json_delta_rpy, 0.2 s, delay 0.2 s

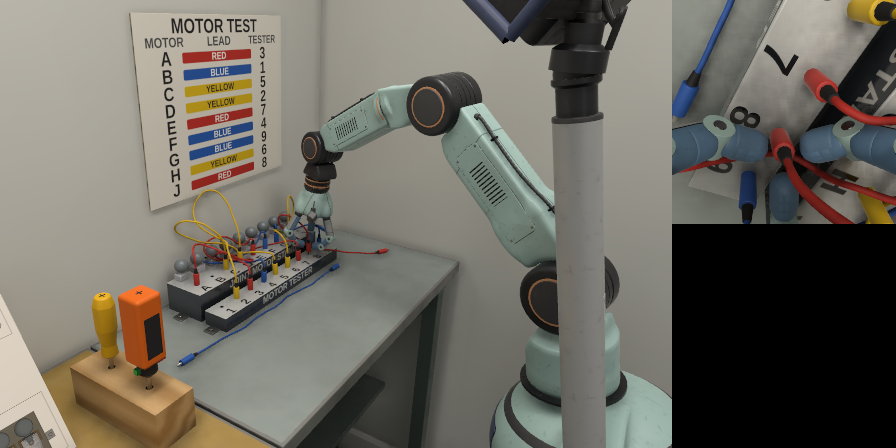R 565 -129 54, 12 3 -99, 99 1 12, 23, tips 0 -19 133, 17 9 133, -18 10 133. Base. Camera -106 853 587, 48 -79 -37, -85 -53 3

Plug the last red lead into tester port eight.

{"arm": {"grip": 0.15}}
